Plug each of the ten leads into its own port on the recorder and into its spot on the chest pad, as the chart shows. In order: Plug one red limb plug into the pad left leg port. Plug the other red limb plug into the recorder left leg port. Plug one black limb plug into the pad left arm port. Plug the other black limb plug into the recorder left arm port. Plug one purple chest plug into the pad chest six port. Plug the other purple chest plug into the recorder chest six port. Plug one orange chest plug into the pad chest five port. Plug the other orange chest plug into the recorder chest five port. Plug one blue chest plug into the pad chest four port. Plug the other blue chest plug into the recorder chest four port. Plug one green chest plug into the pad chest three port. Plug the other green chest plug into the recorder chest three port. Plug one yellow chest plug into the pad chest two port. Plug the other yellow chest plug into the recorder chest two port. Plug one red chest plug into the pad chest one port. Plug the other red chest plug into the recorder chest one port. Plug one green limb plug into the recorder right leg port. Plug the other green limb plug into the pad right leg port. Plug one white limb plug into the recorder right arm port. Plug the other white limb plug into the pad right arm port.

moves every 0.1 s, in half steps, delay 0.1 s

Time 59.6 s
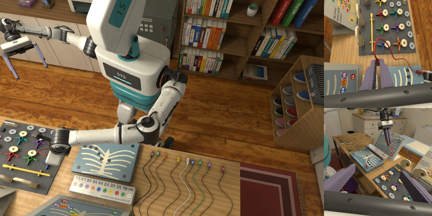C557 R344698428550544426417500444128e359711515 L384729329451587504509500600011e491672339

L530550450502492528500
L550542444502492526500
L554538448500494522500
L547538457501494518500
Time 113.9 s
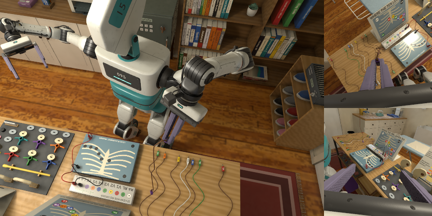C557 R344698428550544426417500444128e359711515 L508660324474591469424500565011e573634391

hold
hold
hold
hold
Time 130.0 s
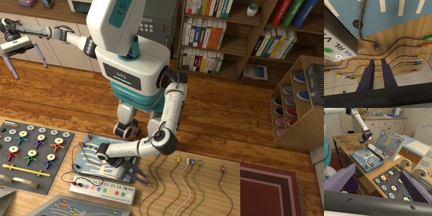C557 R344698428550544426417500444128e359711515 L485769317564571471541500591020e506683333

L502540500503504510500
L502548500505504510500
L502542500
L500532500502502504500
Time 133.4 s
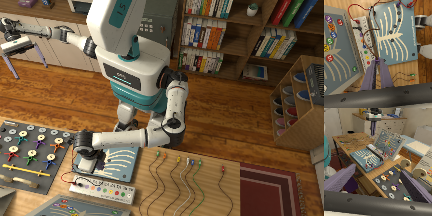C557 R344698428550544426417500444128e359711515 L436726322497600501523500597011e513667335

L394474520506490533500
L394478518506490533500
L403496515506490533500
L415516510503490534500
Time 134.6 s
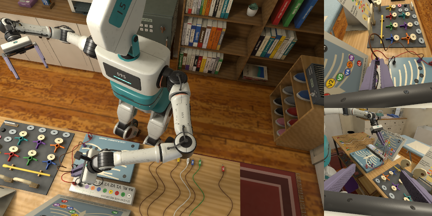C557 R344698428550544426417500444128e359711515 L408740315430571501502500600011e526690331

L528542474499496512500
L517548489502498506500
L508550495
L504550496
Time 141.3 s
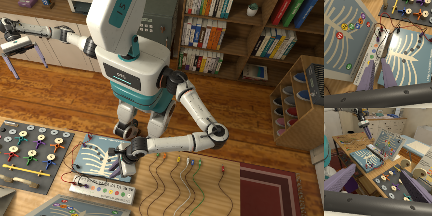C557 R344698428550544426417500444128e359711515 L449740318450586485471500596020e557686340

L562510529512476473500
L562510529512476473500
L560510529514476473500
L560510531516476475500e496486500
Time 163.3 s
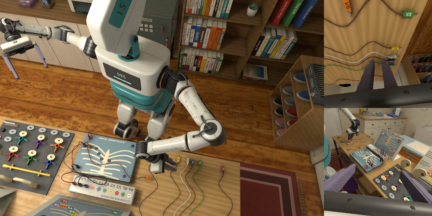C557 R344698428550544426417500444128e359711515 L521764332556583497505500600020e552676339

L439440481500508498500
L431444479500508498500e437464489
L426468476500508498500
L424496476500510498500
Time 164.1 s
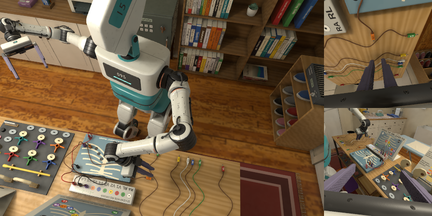C557 R344698428550544426417500444128e359711515 L492759323558581491517499599020e523672333

L484550495
L496534498500504500500
L500516498
L500506500
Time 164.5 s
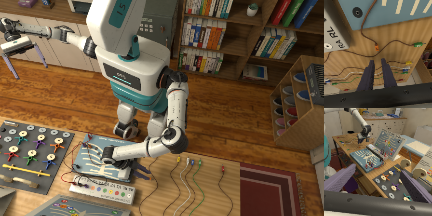C557 R344698428550544426417500444128e359711515 L489768322559580488521499598020e516678332

hold
hold
L500510500500500502500
L498524502500500504500
L496536504500500504500
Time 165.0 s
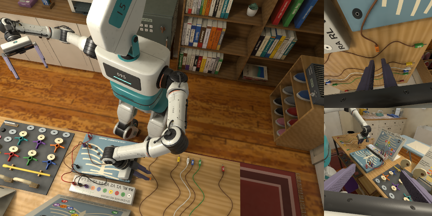C557 R344698428550544426417500444128e359711515 L489769322558581488521500598020e516679332

L496544504500500504500
L498540502
L498532500500500502500
L500522500
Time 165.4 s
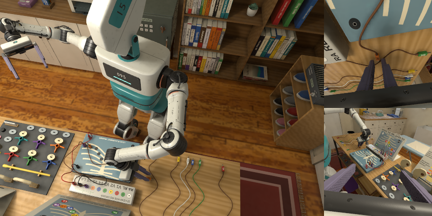C557 R344698428550544426417500444128e359711515 L488778322556582488521500598020e515684332

L500514502
L500506500
hold
hold
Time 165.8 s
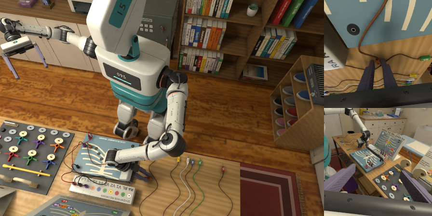C557 R344698428550544426417500444128e359711515 L488781322556582488521500598020e514686332

L500500500500500500480
hold
hold
hold
hold
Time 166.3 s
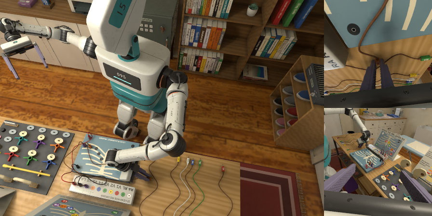C557 R344698428550544426417500444128e359711515 L488781322556582488521500598011e514686332

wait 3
L500488500
L500472500
L494452500502500504500
L488434499502498506500e518456503
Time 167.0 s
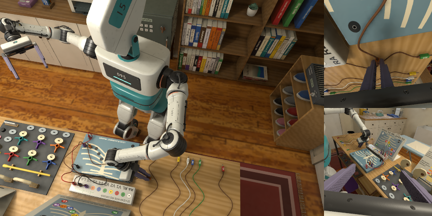C557 R344698428550544426417500444128e359711515 L488778322555582488521501598011e515684332

L474418498503498512500
L460412497505496518500
L448412496506496525500
L442414494506496529500
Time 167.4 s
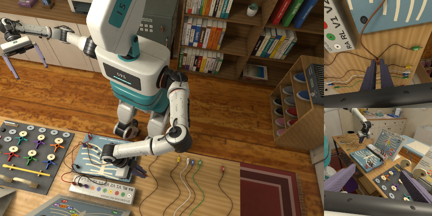C557 R344698428550544426417500444128e359711515 L482762322547588490519500598011e520674333

L440414494506496531500
L438414495506494533500
L432418497506494533500
L426426498506496533500e499474508
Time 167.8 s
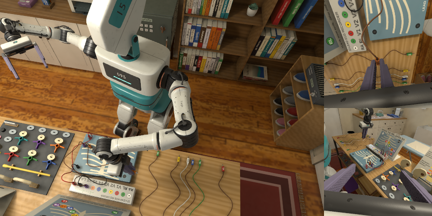C557 R344698428550544426417500444128e359711515 L469742321526597496516500599011e526667334

L415440504504496532500
L405452509504496532500
L395464512504496532500
L391470512504494532500
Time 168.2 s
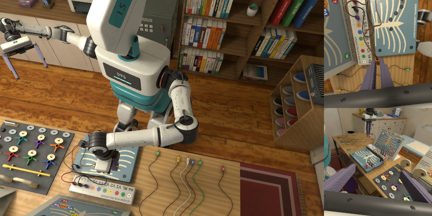C557 R344698428550544426417500444128e359711515 L451728322502600500513500599011e523663336

L389470514504496532500
L389472514503496534500
L395484512501494534500
L405500507501494534500e484516497
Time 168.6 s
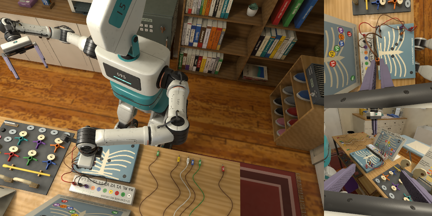C557 R344698428550544426417500444128e359711515 L427722325478598502509500600011e515664335

L420526502501496534500
L438548495501496534500
L469560484501496534500
L498562468501496534500
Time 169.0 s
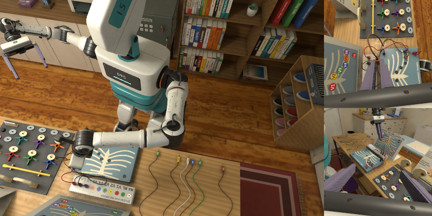C557 R344698428550544426417500444128e359711515 L409726325455589502505500600011e514671334

L528554454502496532500
L550544446502496530500
L554536448500496528500
L547538455500496522500
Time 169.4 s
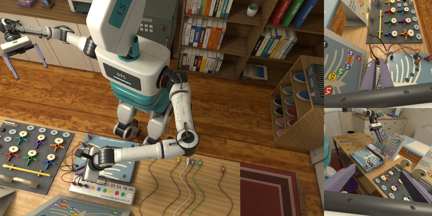C557 R344698428550544426417500444128e359711515 L413738316435576502502500600011e530685332

L534544470501498514500
L521548482499498508500
L511550493
L504552498e502514502
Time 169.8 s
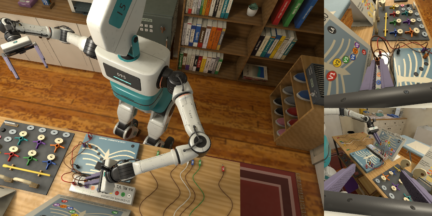C557 R344698428550544426417500444128e359711515 L421747309426567500500500600011e541694334

L502548500
L502540500
L502530500
L502518500
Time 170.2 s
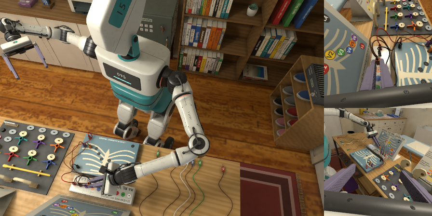C557 R344698428550544426417500444128e359711515 L422757309426567500500500600011e541698334

L502508500
hold
hold
L502506498
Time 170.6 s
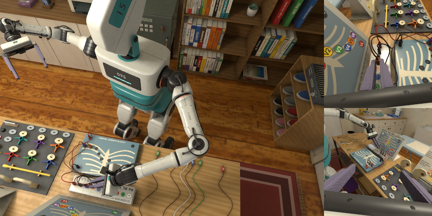C557 R344698428550544426417500444128e359711515 L422759309426567500500500600011e541699334

L502510496500500502500
L502514494
L504518494502500502500
L500516496
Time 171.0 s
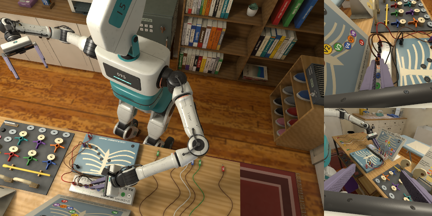C557 R344698428550544426417500444128e359711515 L423762308425566500500500600011e541701335

L496514498
L494512500
L496514502
L498516500
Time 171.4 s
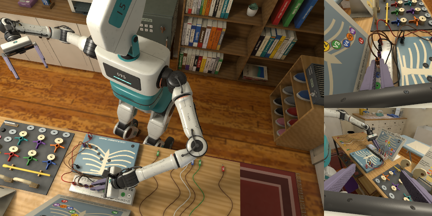C557 R344698428550544426417500444128e359711515 L422765308425566500500500600011e540703335

L498518500
L500522500
L500526500
L502526500
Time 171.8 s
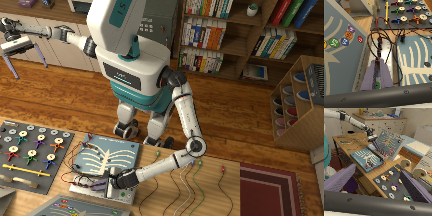C557 R344698428550544426417500444128e359711515 L422767308424565500500500600011e540705335

L500528500
hold
hold
L502508500
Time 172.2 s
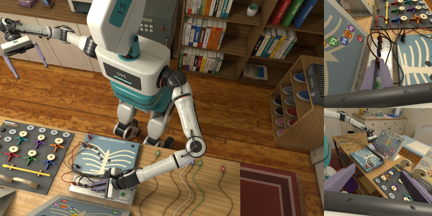C557 R344698428550544426417500444128e359711515 L422769308424564500500500600011e540706335

L502498500
L502496500
hold
hold
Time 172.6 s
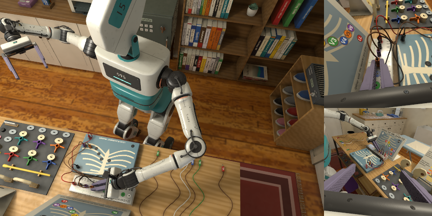C557 R344698428550544426417500444128e359711515 L422769308425566500500500600011e540705335

hold
L502498500
L502502500500500500510
L502502500500500500509
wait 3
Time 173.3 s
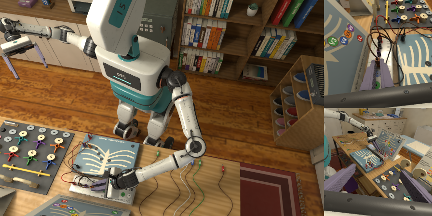C557 R344698428550544426417500444128e359711515 L422769308424566500500500600020e540705335

hold
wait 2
L504496500
L510490499
L518482499
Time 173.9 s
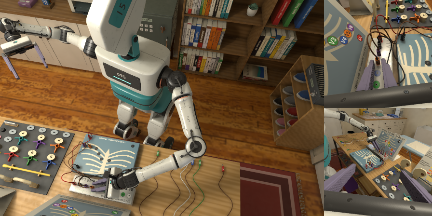C557 R344698428550544426417500444128e359711515 L422769308425566500500500600020e540705335

L526476500
L534468501
L536460501
L532446500
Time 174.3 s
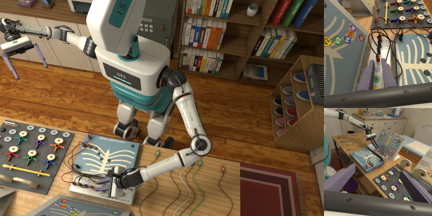C557 R344698428550544426417500444128e359711515 L428763308425566500500500600020e546702336

L528434500
L524420500
L524416502500498498500e527456508
L532426504500494494500
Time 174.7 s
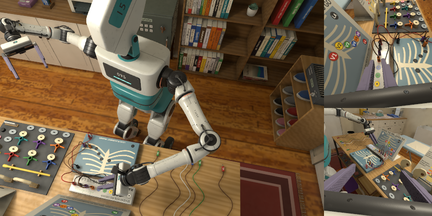C557 R344698428550544426417500444128e359711515 L434749308425566500500500600020e553697338

L544444507501490488500
L557470512501486482500
L569492515504480478500
L577504518504478474500
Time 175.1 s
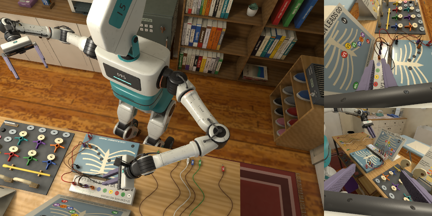C557 R344698428550544426417500444128e359711515 L444737309430572494492500600020e560688342

L581506518506476472500
L581508520508476473500
L581508520508476473500
L581508520508476473500
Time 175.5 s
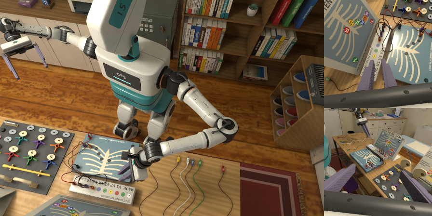C557 R344698428550544426417500444128e359711515 L461738313447584486474499597020e568684347

L583508522510476475500
L582508524512476475500
L580506524512476475500
L580508524514476475500
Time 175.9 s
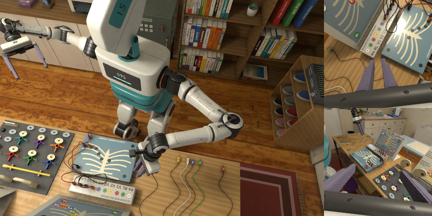C557 R344698428550544426417500444128e359711515 L479739318467593484456500590020e573684351

L580510524516476475500
L578516526518476477500
L576522526518476477500
L578526528518476477500e513498515
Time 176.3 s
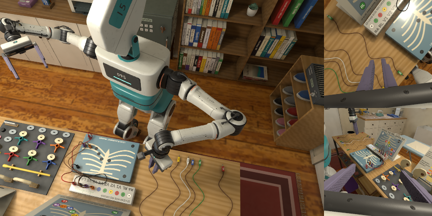C557 R344698428550544426417500444128e359711515 L497741323486598490440499580020e577684355

L576526528520476479500e513500515
L574524528520476479500
L574526528522476480500
L574524526521476482500
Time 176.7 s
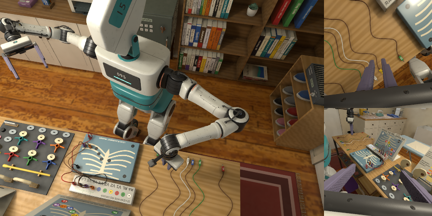C557 R344698428550544426417500444128e359711515 L513747329502600503426500567020e580685358

L574524528521476484500
L574524530521476484500
L572524527523476486500
L570524527525476488500
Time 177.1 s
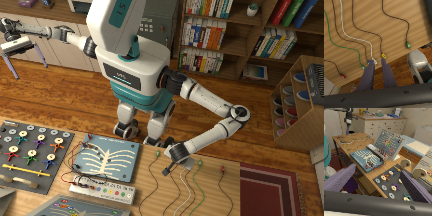C557 R344698428550544426417500444128e359711515 L530752335512597521415500552020e584688363

L568524527525476488500
L558530526523476488500
L547536522523478490500
L531542514521480492500
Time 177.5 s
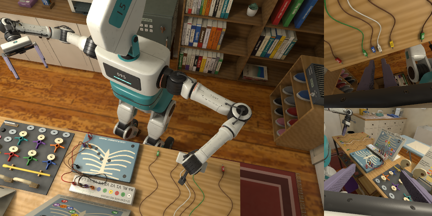C557 R344698428550544426417500444128e359711515 L543757341515591539407499538020e587689367

L515542509519482493500
L506534506512488495500
L500522502508492497500
L500510500
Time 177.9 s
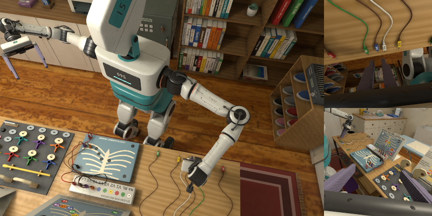C557 R344698428550544426417500444128e359711515 L549767344513582555403500523020e584690364

hold
hold
L500500500
L500502500500500500497
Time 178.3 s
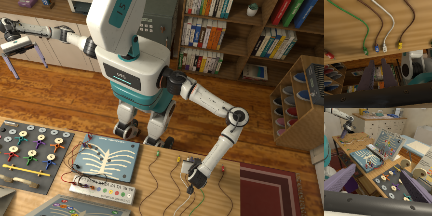C557 R344698428550544426417500444128e359711515 L549768344512581557402500521020e584690363

L500506500502500500500
L500510500504498500500
L498518500508498499500
L500526500512498497500
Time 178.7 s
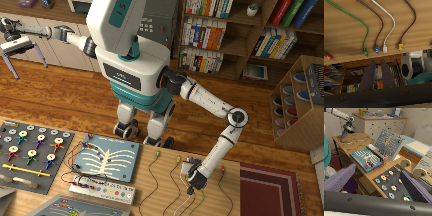C557 R344698428550544426417500444128e359711515 L549770344512580559402500520017e583691362

L500530500514498497500
L500530502514498497500
L500528502510498499500
L500526500506498498500e481502481
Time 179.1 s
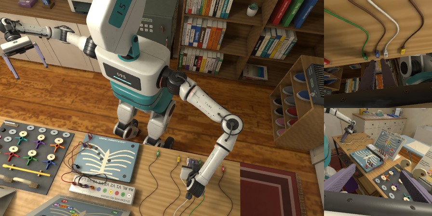C557 R344698428550544426417500444128e359711515 L549776344513573567402500519017e578693356

L500526500
L498524498500500500500
L502518500
L500512500500500500500
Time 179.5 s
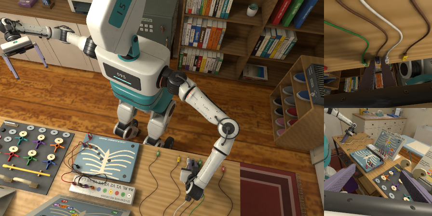C557 R344698428550544426417500444128e359711515 L549781344513571569402500518017e574694352

L500506500
hold
hold
L500500500500500500483
hold
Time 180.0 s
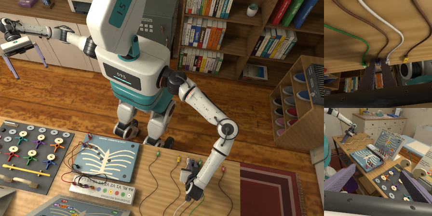C557 R344698428550544426417500444128e359711515 L549783344513571569402500518017e573694352

hold
hold
hold
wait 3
L500488502
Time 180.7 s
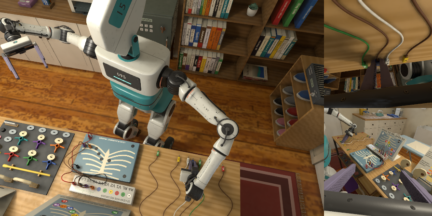C557 R344698428550544426417500444128e359711515 L549783344513571569402500518011e573694352

L502474506
L503452512
L501434514
L497420508498502502500
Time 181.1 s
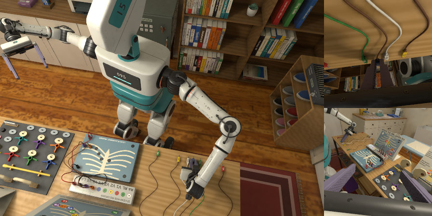C557 R344698428550544426417500444128e359711515 L549777346513571569402500518011e577693355

L492412499494504502500
L483412483486506503500
L474416466482510505500
L473428460482510505500
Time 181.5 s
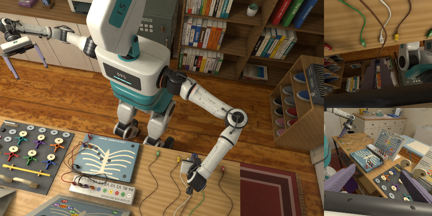C557 R344698428550544426417500444128e359711515 L547758345513577563402500521011e582689361

Re500500500 L473438462482510505500e491472491
L473442460482510505500e487458489
L468430451475510506500e487456489
L464420447473512508500e487458491
